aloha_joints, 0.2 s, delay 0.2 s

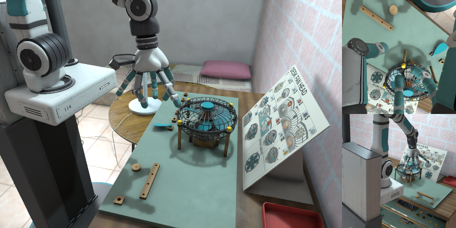R joints -11 -8 135 -7 47 -63, 423 51 238, 13 -6 -99, 19 98 -4, 56, tips 0 -44 147, 113 -37 129, 19 26 147, -19 26 147, -113 -37 129. Torso joints 674. Base. Camera 731 -505 567, -35 78 -52, 91 41 0
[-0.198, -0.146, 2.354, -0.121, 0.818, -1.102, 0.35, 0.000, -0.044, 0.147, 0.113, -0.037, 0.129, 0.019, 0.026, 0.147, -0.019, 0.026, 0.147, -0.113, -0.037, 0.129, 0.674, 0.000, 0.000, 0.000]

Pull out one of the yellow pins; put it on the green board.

[-0.459, 0.028, 2.270, -0.200, 0.730, -0.734, 0.19, 0.000, -0.025, 0.146, 0.112, -0.037, 0.129, 0.012, 0.016, 0.147, -0.012, 0.016, 0.147, -0.112, -0.037, 0.129, 0.674, 0.000, 0.000, 0.000]
